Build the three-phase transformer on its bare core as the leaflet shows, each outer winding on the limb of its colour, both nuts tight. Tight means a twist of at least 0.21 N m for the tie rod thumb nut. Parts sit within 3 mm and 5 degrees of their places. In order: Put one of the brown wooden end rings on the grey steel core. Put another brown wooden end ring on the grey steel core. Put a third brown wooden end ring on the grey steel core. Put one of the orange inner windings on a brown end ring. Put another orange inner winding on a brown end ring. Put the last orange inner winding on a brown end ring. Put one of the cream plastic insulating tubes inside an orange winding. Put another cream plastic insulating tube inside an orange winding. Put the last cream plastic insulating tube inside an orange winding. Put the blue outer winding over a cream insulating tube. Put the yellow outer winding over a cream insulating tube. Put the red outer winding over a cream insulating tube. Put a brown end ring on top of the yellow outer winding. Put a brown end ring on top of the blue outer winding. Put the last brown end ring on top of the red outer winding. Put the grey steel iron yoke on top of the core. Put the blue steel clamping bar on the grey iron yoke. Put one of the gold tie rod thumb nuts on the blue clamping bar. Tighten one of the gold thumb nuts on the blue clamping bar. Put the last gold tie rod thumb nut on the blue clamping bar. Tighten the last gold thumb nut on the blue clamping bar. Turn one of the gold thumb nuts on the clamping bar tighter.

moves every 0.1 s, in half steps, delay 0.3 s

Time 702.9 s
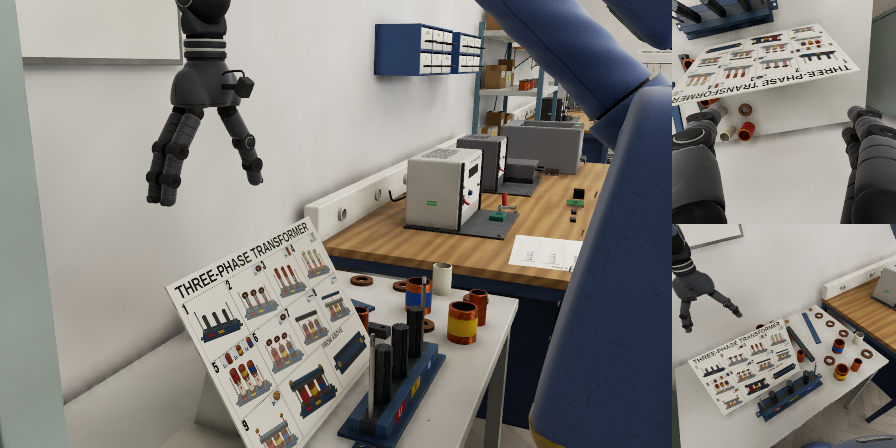C515 R457540475500600500439501421152t500408677i515590678m485590678e554440530

R501498498
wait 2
R501500496e492498504
Re489494507
Re488492508
Re488492511
Re486488512
Re484486513
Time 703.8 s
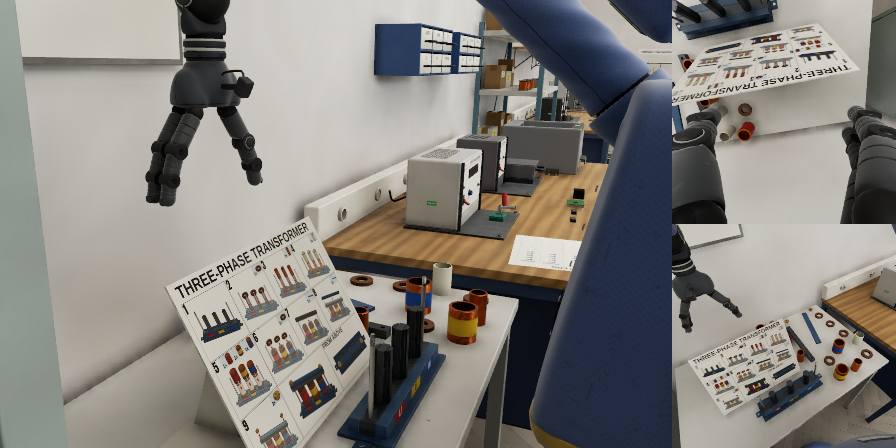C515 R456540475500600500439500421152t500408677i515590678m485590678e553439531

Re484484513
R501500498e484484513
Re483484515
Re483484515
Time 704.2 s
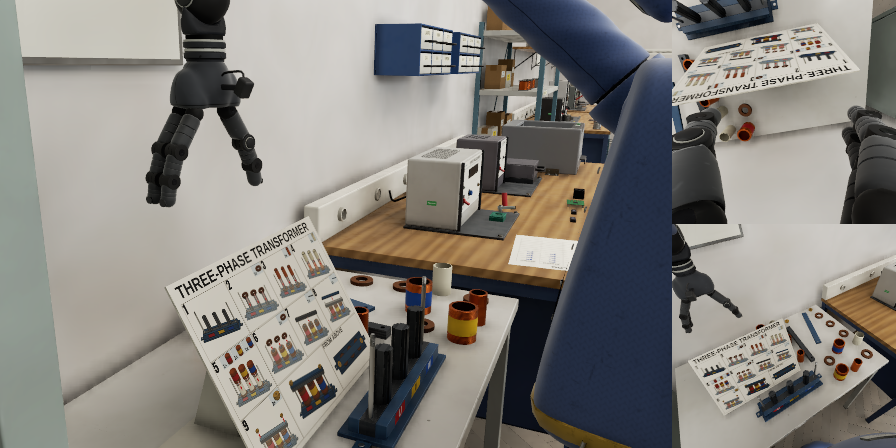C515 R457540475500600500439501421152t500408677i515590678m485590678e551436533

Re483482512
R503498497e483482512
Re483482512
R503498497e483484512
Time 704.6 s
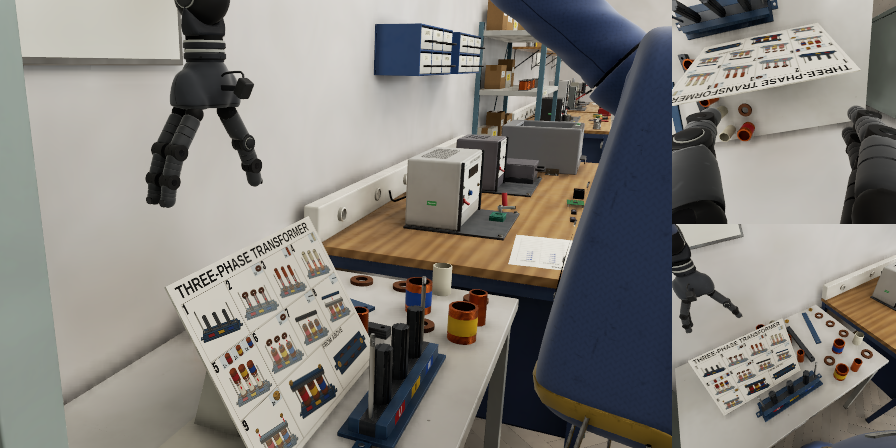C515 R456540475500600500439501421152t500408677i515590678m485590678e548432535

Re483484512
Re482484509
Re482484509
Re482484509
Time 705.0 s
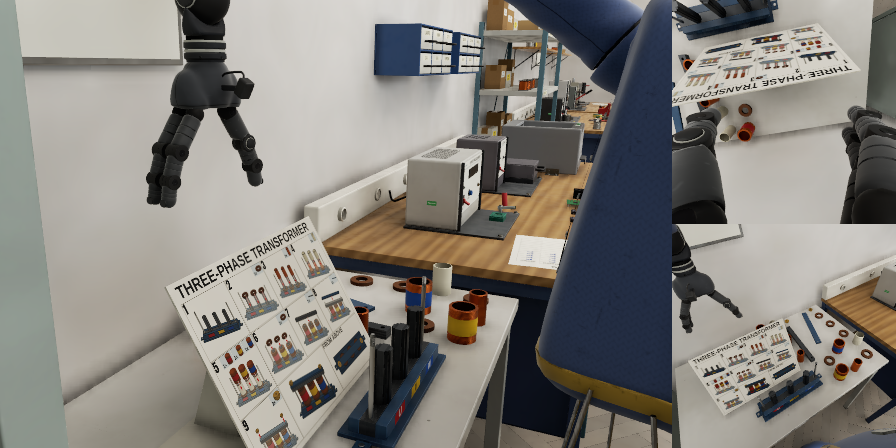C515 R457540475500600500439501421152t500408677i515590678m485590678e545427538

Re484486507
Re488488506
Re489492504
R503496497e492494504
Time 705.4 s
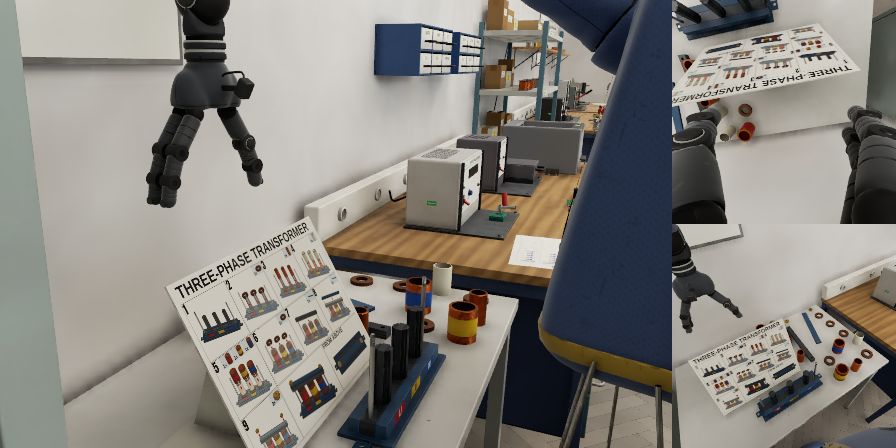C515 R457540475500600500439501421152t500408677i515590678m485590678e542423539

Re493496502
hold
R501496498
hold
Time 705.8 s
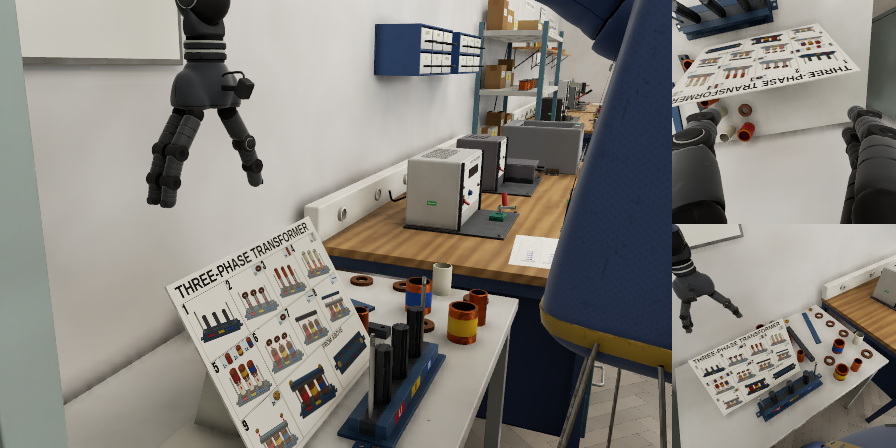C515 R457540475500600500439501421152t500408677i515590678m485590678e540421540

hold
hold
B497499501
B487494505
B474487510
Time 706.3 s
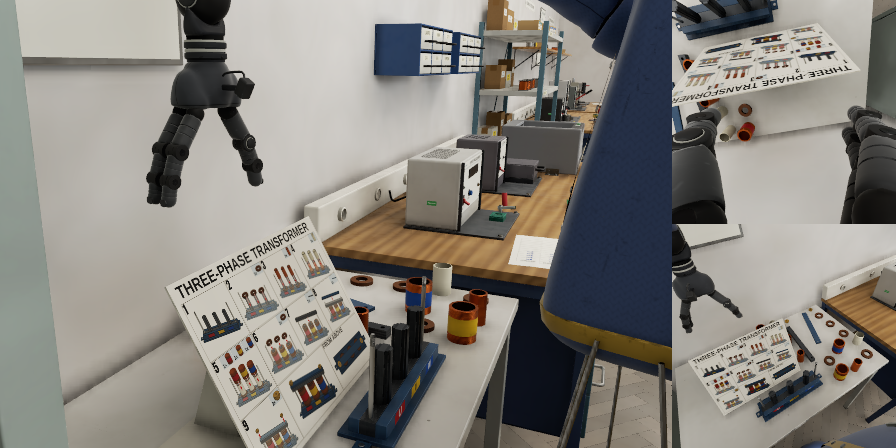C515 R457540475500600500439500421152t500408677i515590678m485590678e540420540

B463482514
B459481515
B463483513
B475488509
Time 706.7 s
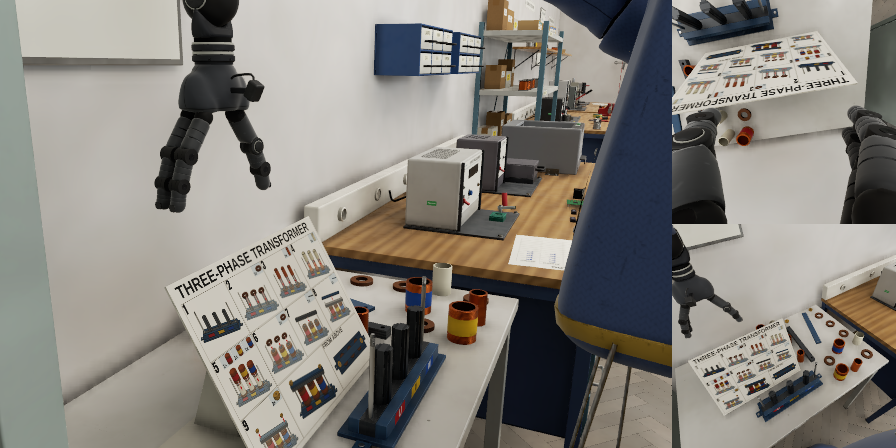C515 R463541470501600500440501420152t500408677i515590678m485590678e544420538

hold
hold
hold
hold
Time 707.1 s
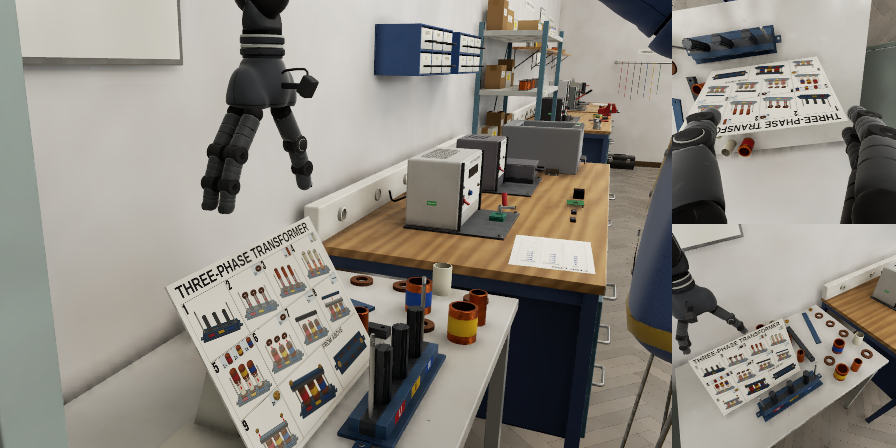C515 R478539461499600501443500418152t500408677i515590678m485590678e556420532

hold
hold
hold
hold
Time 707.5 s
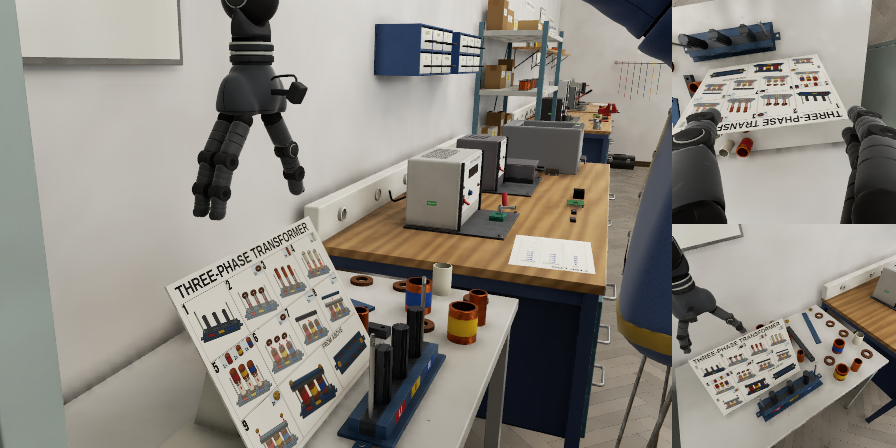C515 R476540462501600500443501418152t500408677i515590678m485590678e556420531

hold
hold
hold
hold
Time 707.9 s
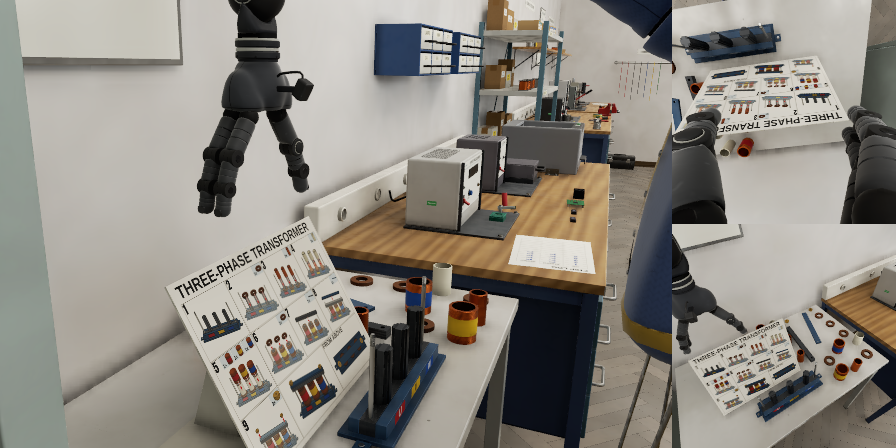C515 R477540462500600500443500418152t500408677i515590678m485590678e556420531

hold
hold
hold
hold
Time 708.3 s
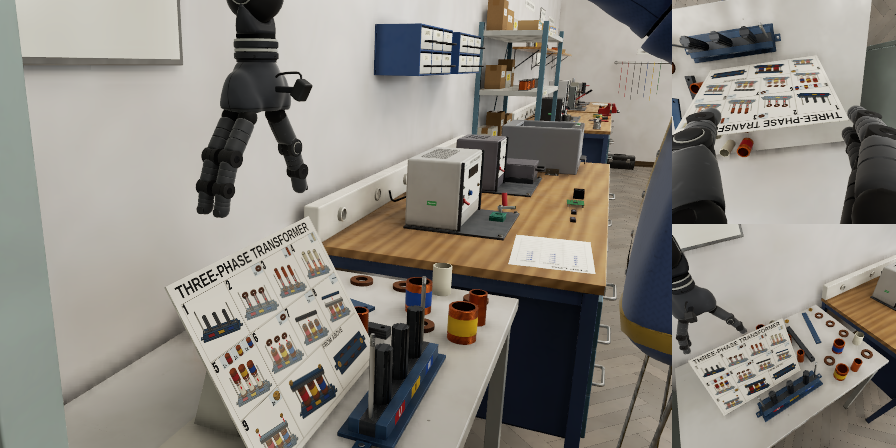C515 R476540461500600500443500418152t500408677i515590678m485590678e556420531

hold
hold
hold
R496492504500498500500t500502500i500498500m500498500
R485488514500494500500t500511500i500489500m500489500
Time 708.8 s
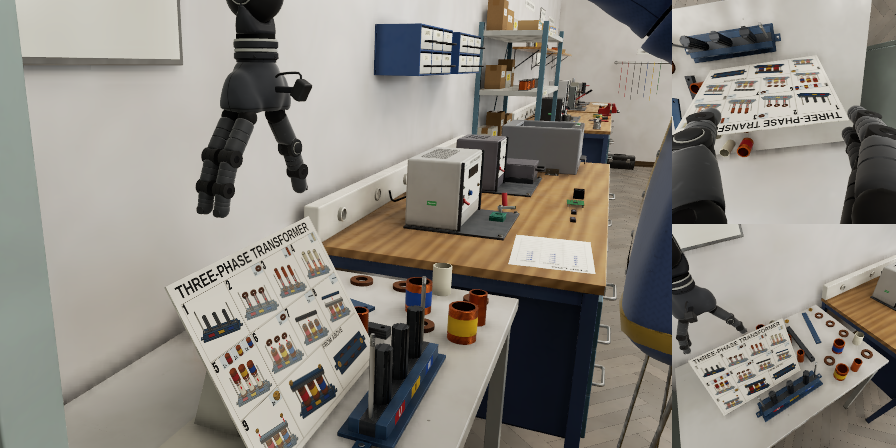C515 R476540462500600500443500418152t500408677i515590678m485590678e556420531

R475492526500490500500t500512500i500488500m500488500
R467504534500488500500t500510499i500489499m500489499
R461516543500486500500t500508499i500490499m500490499
R460522548501484501500t500506500i500489500m500489500e490514499
R463526550501482501500t500506500i500488500m500488500e492514500
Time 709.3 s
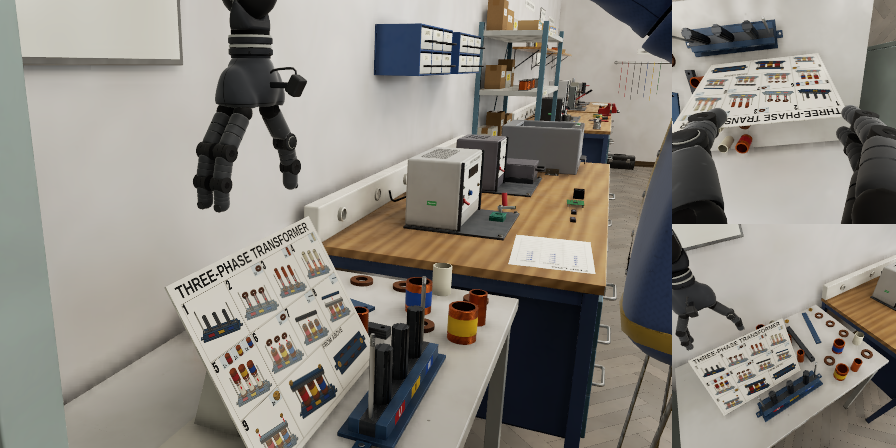C515 R473539464500600500446500416140t500418677i515580679m485580679e556420531

R466528550501482501500t500507500i500488500m500488500e490518505
R470532551500484503500t500507500i500488500m500488500e488524511
R473534551500484500500t500508500i500488500m500488500e489524512
R476536554500484500500t500508500i500488500m500488500e489524512
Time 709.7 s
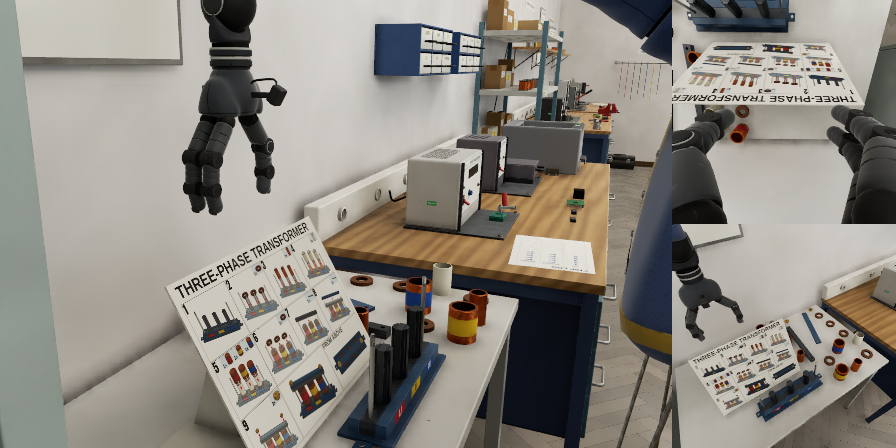C515 R465543475501600500456501410118t500427677i515567678m485567678e555422531

R480538552501484501500t500509500i500488496m500488496
R483540552501484501500t500509500i500488491m500488491
R486542552501484501500t500510500i500494495m500494495
R489542552500486503500t500510500i500496493m500496493
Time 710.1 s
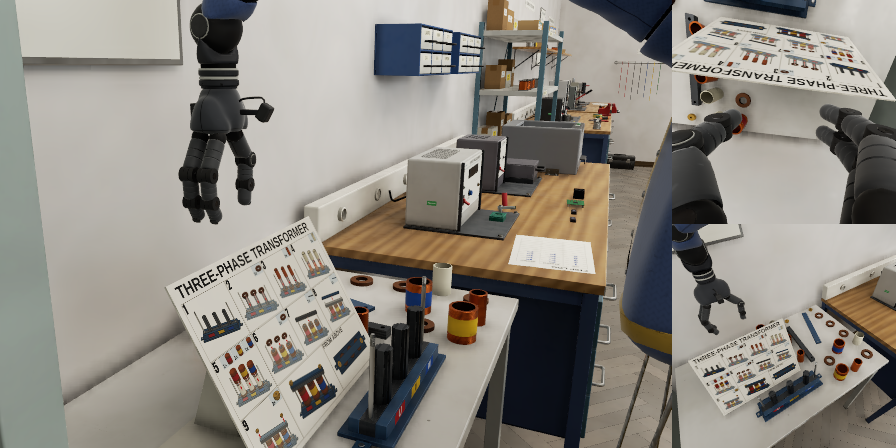C515 R459551486501600500468500405094t500436677i515552678m485552678e553426533

R492544551500486503500t500511494
R494544548501486501500t500512488i500498496m500498496
R497544548501486501500t500508499i500495498m500495498e492526515
R498548547500486500500t500500501i500500499m500500499e493536523
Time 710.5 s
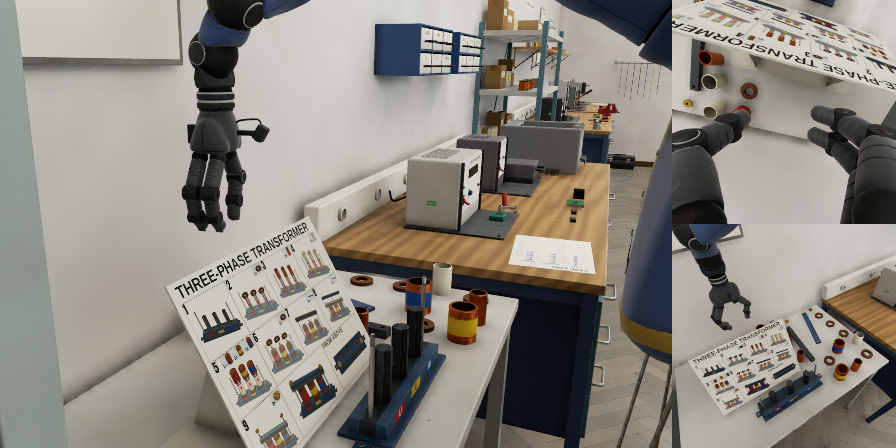C515 R455560497501600500479500402070t500448677i515541671m485541671e552431537

R500550545500488500500t500502497i500499500m500499500e492554539
R503552545501488501500t500507496i500496499m500496499
R504552544501488501500t500500496i500501500m500501500
R505554539501490501500t500498497e494544527
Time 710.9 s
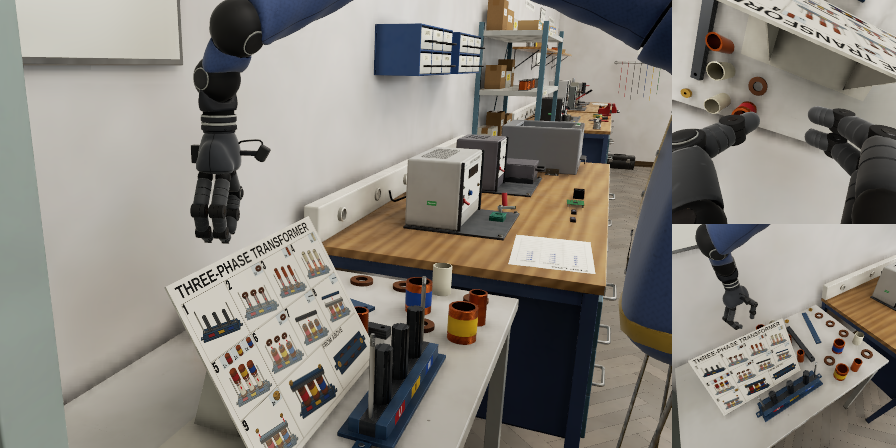C515 R454570508500600500489500401056t500458672i515537666m485537666e551436542

R506556538501490501500t500497498e494562537
R508558534500490500500i500502501m500502501e493562534
R507560531500492500500e493564532
R506564527501494501500e493570532
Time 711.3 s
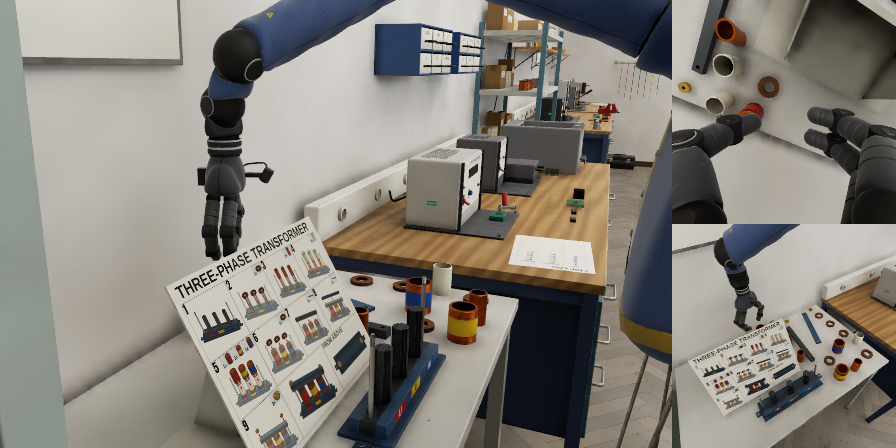C515 R454580516500600500497500400052t500461667i515536666m485536666e550445549

R505564521501494501500e493568526
R505558515e491550510
R505550507500496500500e490540502
R501538501
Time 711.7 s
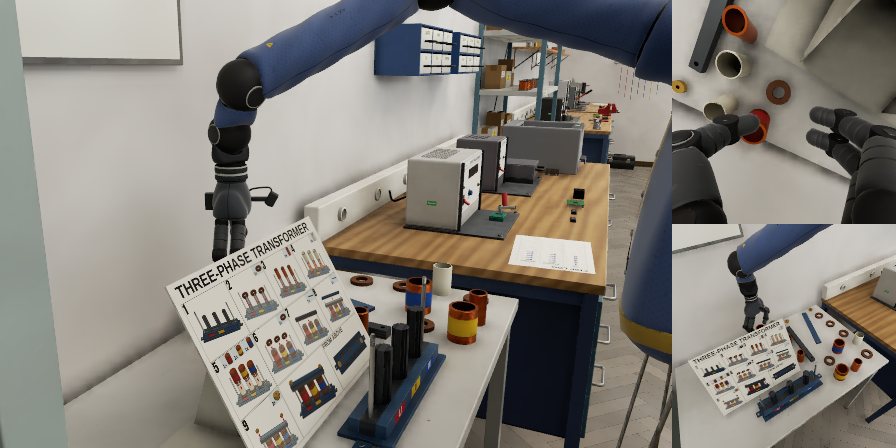C515 R455592524500600500503500400057t500459666i515539667m485539667e549458557

R503528500
R501512499
R501502499
hold
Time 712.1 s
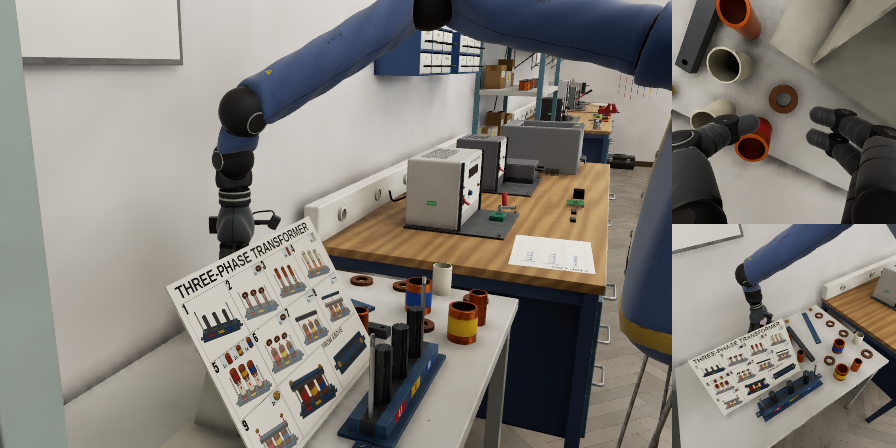C515 R456606527500600500507500400057t500459666i515539667m485539667e548466558

hold
hold
hold
R501496496
hold
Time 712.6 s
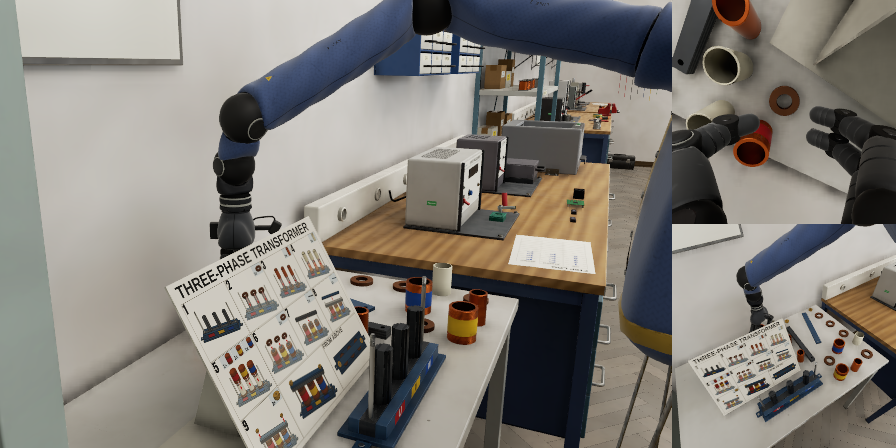C515 R456607527500600500506500400057t500459666i515539667m485539667e548467559

R501496496
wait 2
R503510497
R503524497e493538505
R503548497e492566512
R503564500
R503570497
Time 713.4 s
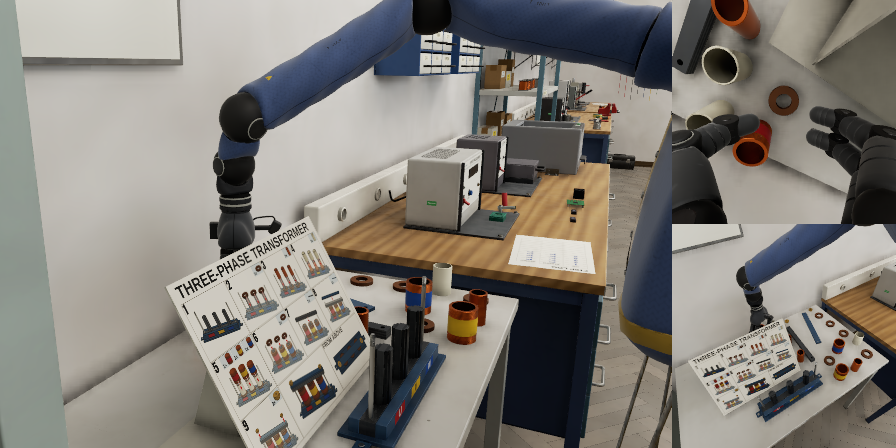C515 R456607527500600500506500400057t500459666i515539667m485539667e548467559

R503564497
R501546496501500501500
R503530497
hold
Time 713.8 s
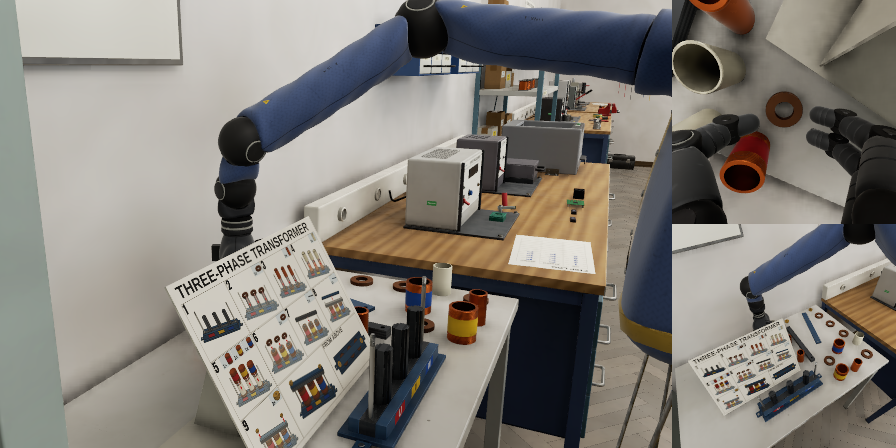C515 R456620527501600499506499400057t500459666i515539667m485539667e546479560

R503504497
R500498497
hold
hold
